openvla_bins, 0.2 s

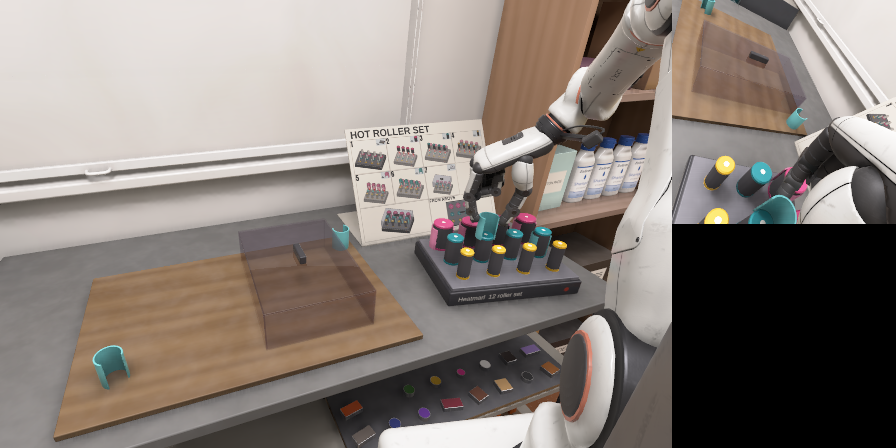R 328 -17 857, -1 88 48, -96 -13 23, 20, tips 22 38 176, 22 94 178, 9 64 89, -14 60 80, -31 59 72. Base. Camera 540, 2 -88 -47

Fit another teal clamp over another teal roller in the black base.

127 143 136 128 128 128 10 128 128 128 128 128 128 128 128 128 128 128 128 128 128 128 128 128 128
